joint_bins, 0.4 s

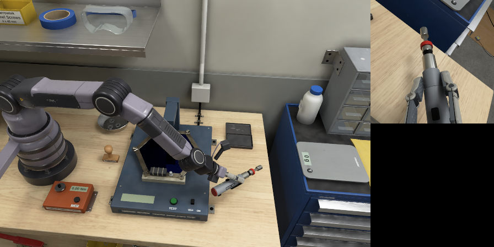R joints 12 73 62 90 22 31, 702 -74 109, 72 23 -66, 63 -62 47, 27. Camera 594 -647 887, -7 72 -69, 100 10 0

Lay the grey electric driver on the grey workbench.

123 155 95 137 119 224 0
